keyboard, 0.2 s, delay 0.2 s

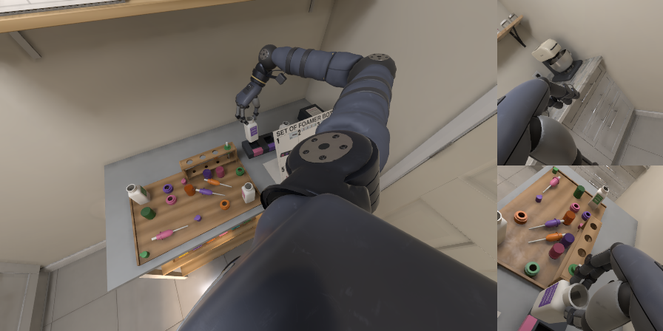R 4 448 545, 10 99 -4, -88 8 -47, 26, tips 15 25 124, 24 65 125, 6 66 125, -10 43 56, -22 42 51. L -553 317 -188, -33 94 10, 90 34 -26, 96, tips 15 12 123, 21 -106 124, 4 -106 125, -13 -107 122, -28 -104 102. Base. Head -54 55. Camera 703, 0 82 57, 100 0 0

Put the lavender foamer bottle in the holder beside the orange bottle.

R> d33 f10 w32 e2 l1 x15 thumb 0 5 -2 index 0 -2 -1 middle 0 -2 -1
